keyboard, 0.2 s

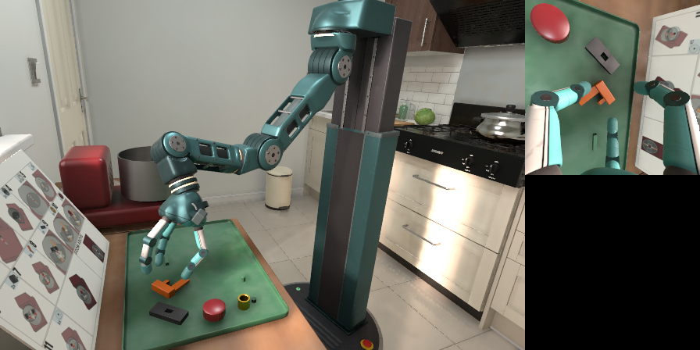R -183 381 540, -26 87 -42, -96 -25 7, 74, tips 0 -45 153, 39 23 153, -39 23 152. Base. Camera 445, 1 31 95, 100 -4 0

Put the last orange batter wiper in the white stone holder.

> a4 f12 s6
